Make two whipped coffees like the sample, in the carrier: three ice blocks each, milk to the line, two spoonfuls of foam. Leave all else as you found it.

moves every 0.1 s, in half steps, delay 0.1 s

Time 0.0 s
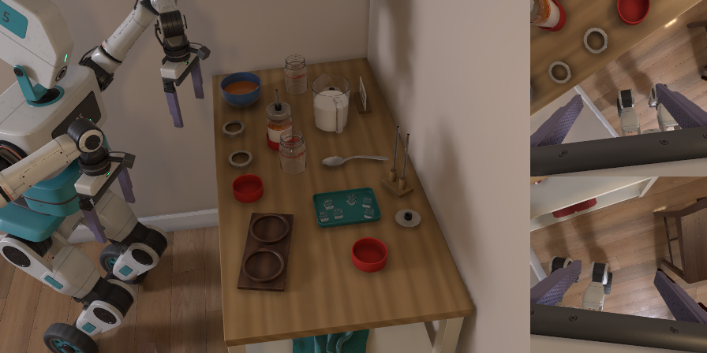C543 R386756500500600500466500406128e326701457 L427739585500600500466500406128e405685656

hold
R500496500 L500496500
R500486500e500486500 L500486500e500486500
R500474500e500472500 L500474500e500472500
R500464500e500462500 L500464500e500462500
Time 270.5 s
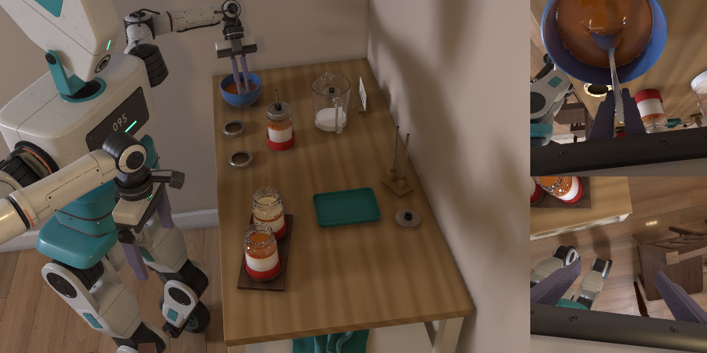C543 R423728449500600500474500403128e365662401 L460770647511581442598500518014e387707652

L500512496545500507500
L501506492549498509500e486460499
L501506490549500509500e500464502
L503508492547500507500
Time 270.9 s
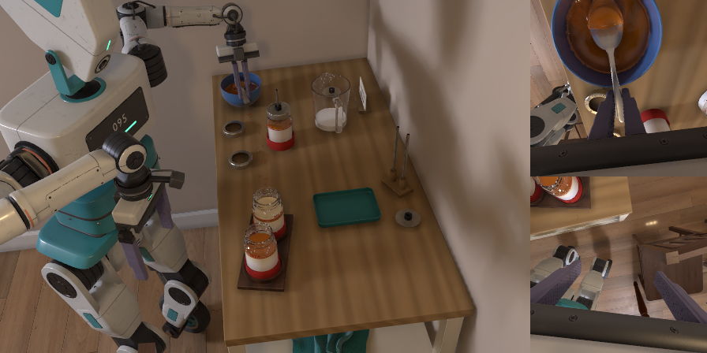C543 R423728449500600500474500403128e365662401 L460772646505596474598500518014e384699652

L503504494537500504500
L502498496524500504500
L500496498512500503500
L500496500504500502500
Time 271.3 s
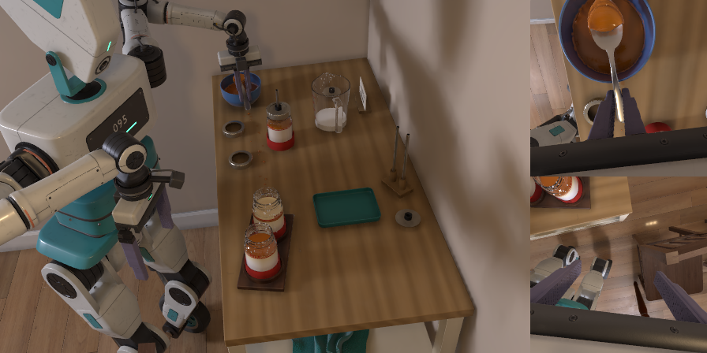C543 R423728449500600500474500403128e365663401 L461773645501600498598499518014e386693653

L500496500
L498496500
L498496500
L500496500
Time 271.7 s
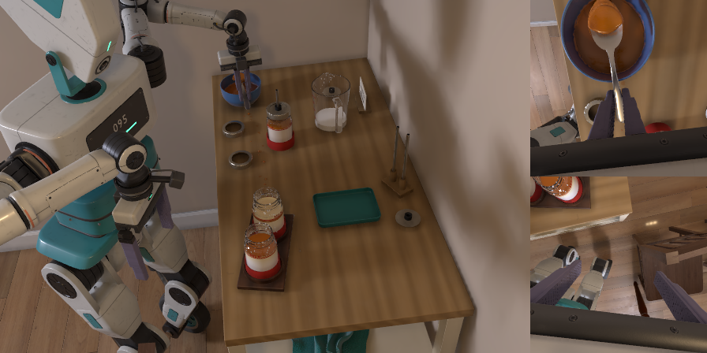C543 R423728449500600500474500403128e365663401 L461772645501600499598499518014e386692653

L500496500
L500496500
L500496500
L500496500
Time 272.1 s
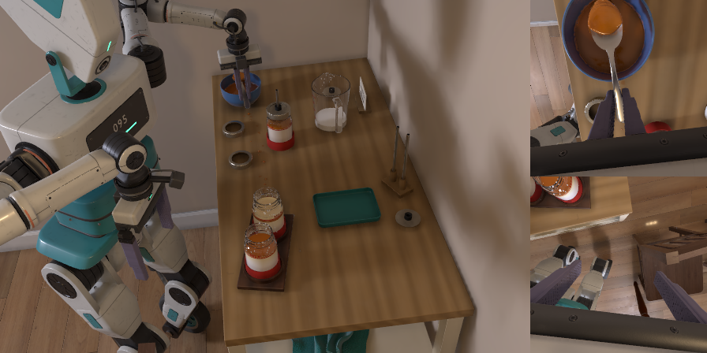C543 R423728449500600500474500403128e365663401 L461771645501600499598499517014e386692653

L500496500
L500494498498500500500
L500494498496500500500
L500494500
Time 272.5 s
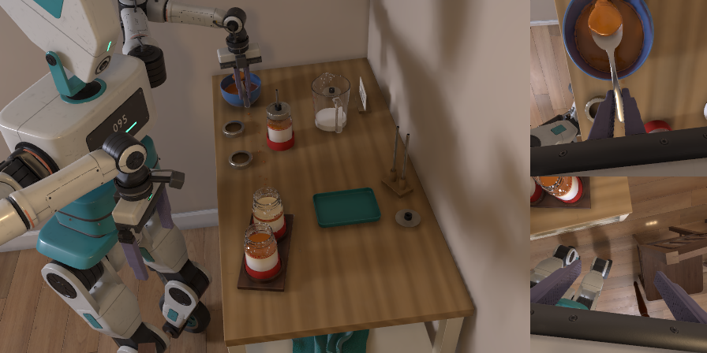C543 R423728449500600500474500403128e365663401 L461770645501600497598500518014e386692653

L500494500498500498500
L500494500498500498500
L500496498496500500500
L500496498
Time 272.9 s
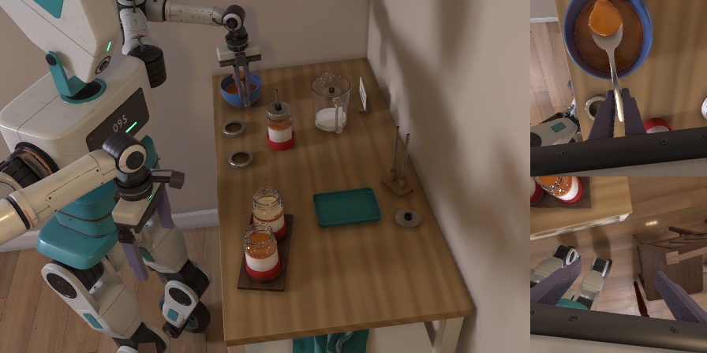C543 R423728449500600500474500403128e365663401 L461769645502600496598499518014e385692653

L500496500
L500494500
hold
L500496500
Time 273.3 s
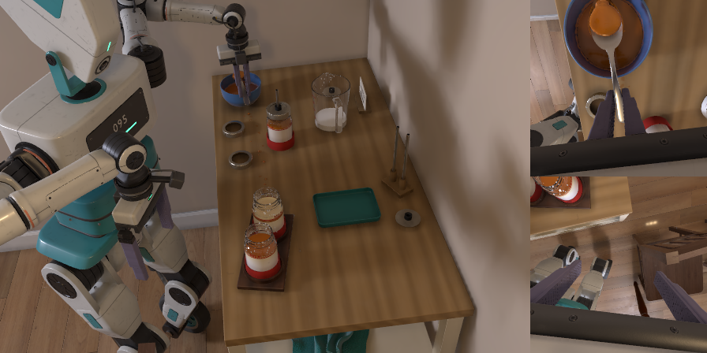C543 R423728449500600500474500403128e365663401 L461768645501600495598500518014e386692653

L500496500
L500496500
hold
L500498500
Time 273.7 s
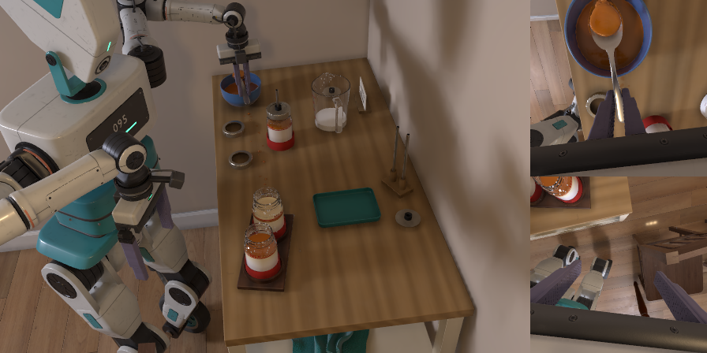C543 R423728449500600500474500403128e365663401 L461767645501600495598500518014e386692653

hold
hold
hold
hold
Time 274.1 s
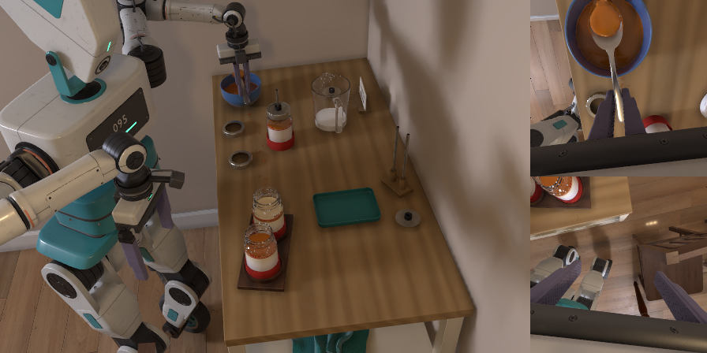C543 R423728449500600500474500403128e365663401 L461767645501600495598500518014e386692653

hold
hold
hold
hold
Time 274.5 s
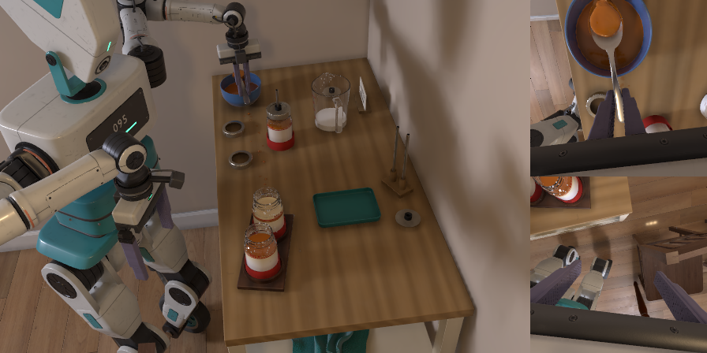C543 R423728449500600500474500403128e365663401 L461767644501600495598500518014e386692653

hold
hold
hold
hold
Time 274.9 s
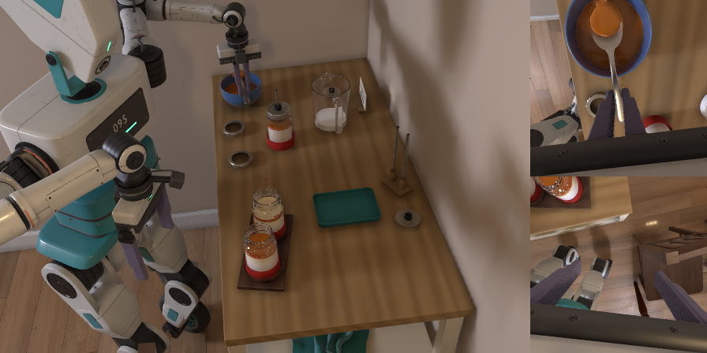C543 R423728449500600500474500403128e365663401 L461767644501600495598500518014e386692653

hold
hold
hold
hold
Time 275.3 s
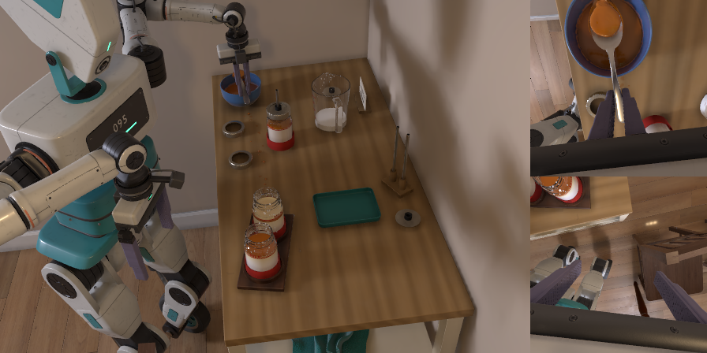C543 R423728449500600500474500403128e365663401 L461767644501600495598500518014e386692653

hold
L501498494504500500500
L505492485506500501500e508502503
L507480473
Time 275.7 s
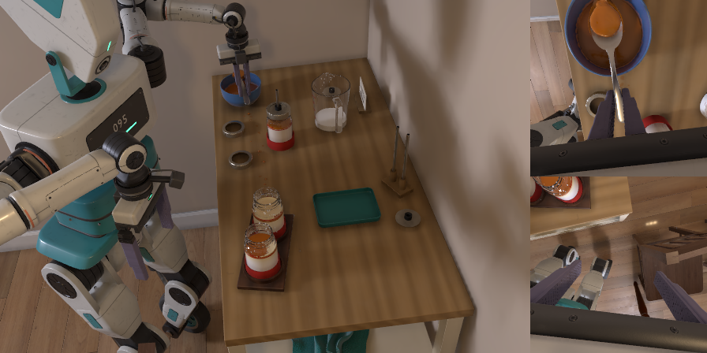C543 R423728449500600500474500403128e365663401 L461767644501600496598500518014e386691653

L512468461
L517454446
L521444431498500500500
L524444419496502498500e549502507
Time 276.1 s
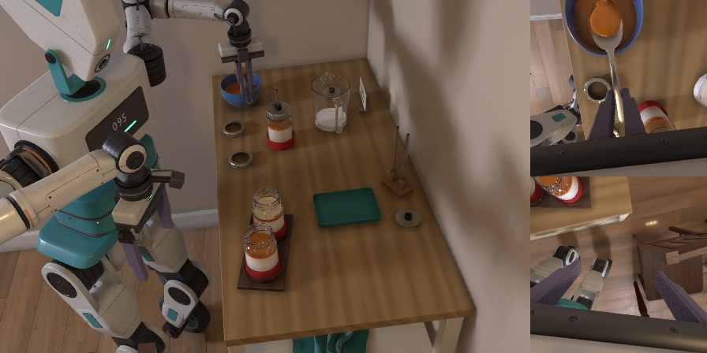C543 R423728449500600500474500403128e366662401 L464759634501600498598500518014e390691654

L525450411e561508508
L528460405
L530472400498500498500
L530488398
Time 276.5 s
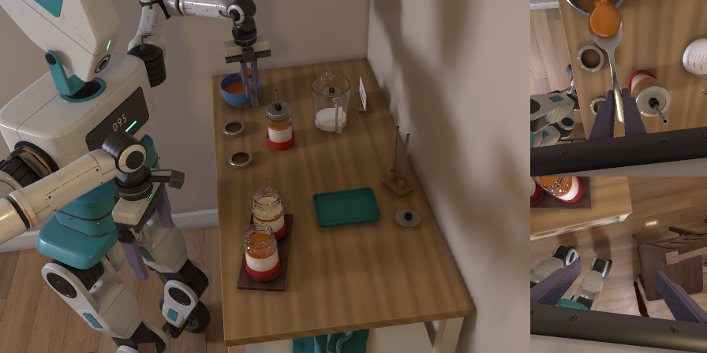C543 R423728449500600500474500403128e365662401 L470748613501600496599499517014e404691656

L526496397498502498500
L521498395
L517500396
L511500394498500500500
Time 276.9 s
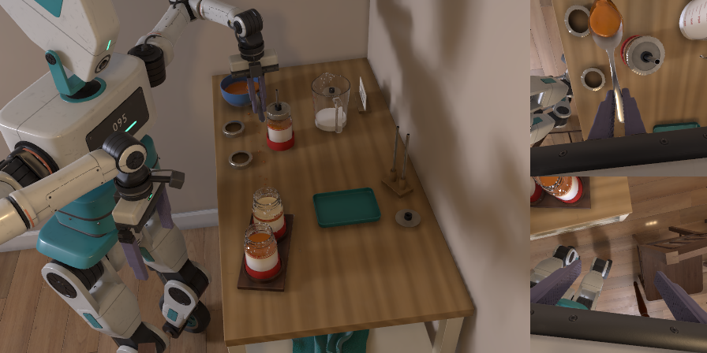C543 R423728449500600500474500403128e365662401 L475747590502600496599499516014e426691653

L509500393
L507500393498502500500
L505500393
L503500393e596510420
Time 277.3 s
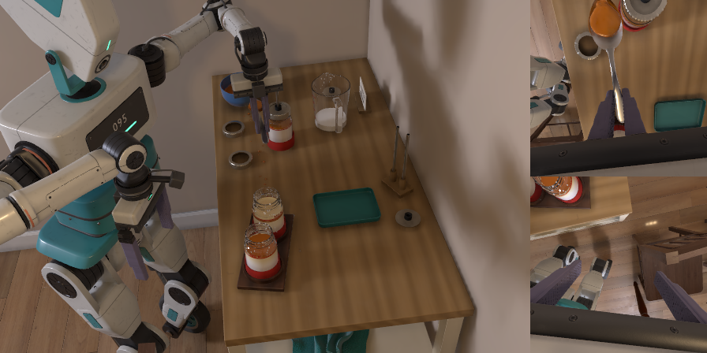C543 R423728449500600500474500403128e365662401 L477747567502600495599499515014e450695642

L501500393e587504411
L501498393e577504408
L501498393498502500500e566504403
L501500391
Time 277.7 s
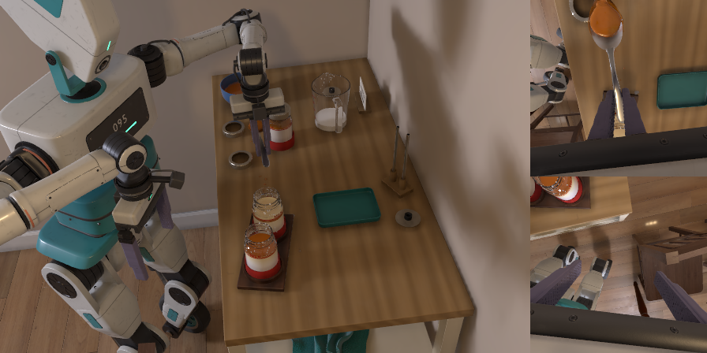C543 R423728449500600500474500403128e365662401 L478747543502600495599499515014e470697622

L499500392
L501500393
L501498393500502500500
L501500393
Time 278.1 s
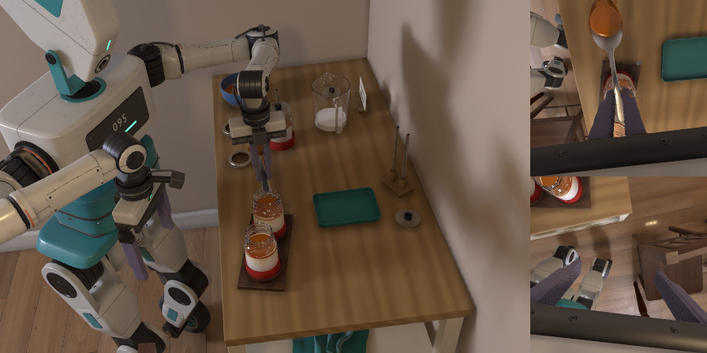C543 R423728449500600500474500403128e366662401 L478748519501600495599500514014e481697598

L501500393
L501500393
L501500393
L501498393494502499500
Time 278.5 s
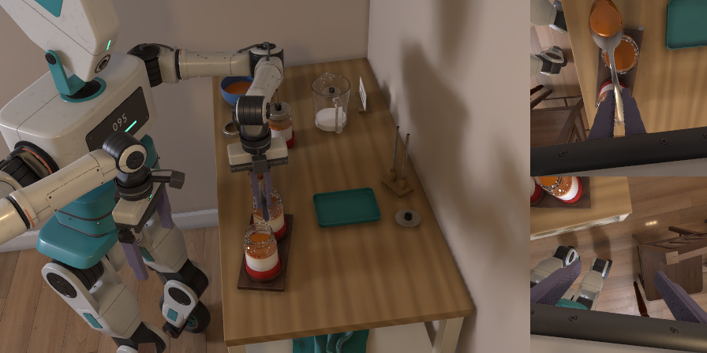C543 R423728449500600500474500403128e366662401 L478748495501600496599500514014e484697574

L501496395492502499500
L502496405494502499500
L504498417
L503502435
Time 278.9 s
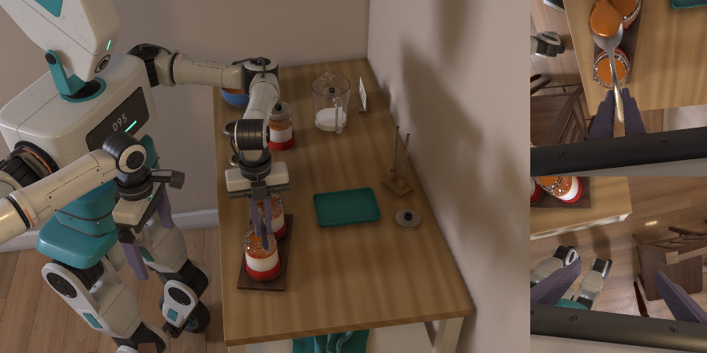C543 R423728449500600500474500403128e366662401 L478747473501600493599500513014e480695554

L503504451502500500500
L502504462504500500500
L502504466
L503502468
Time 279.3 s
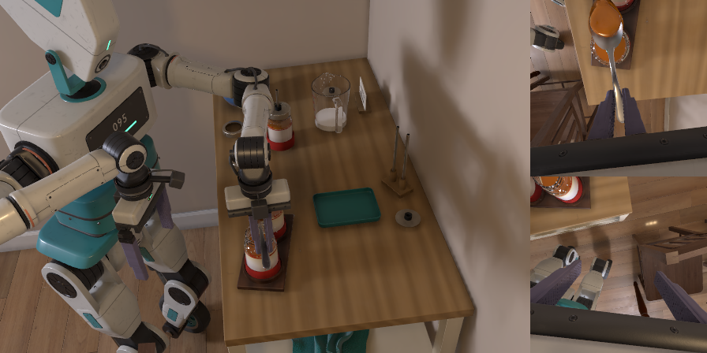C543 R423728449500600500474500403128e366662401 L478748462501600495599500513014e475693541

L501500470
L501500468
L501500468498500498500
L499504474
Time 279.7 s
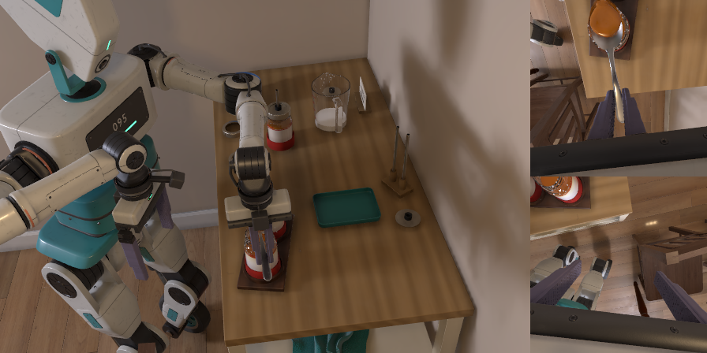C543 R423728449500600500474500403128e365662401 L478748455501600494599500513014e470692534

L500508484500500500500
L499506492
hold
hold
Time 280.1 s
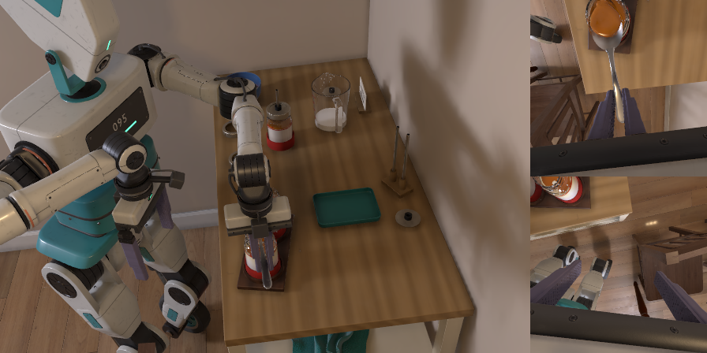C543 R423728449500600500474500403128e365662401 L478750452501600494599500512014e467692530

L502500500502500500500
hold
L500498500
hold
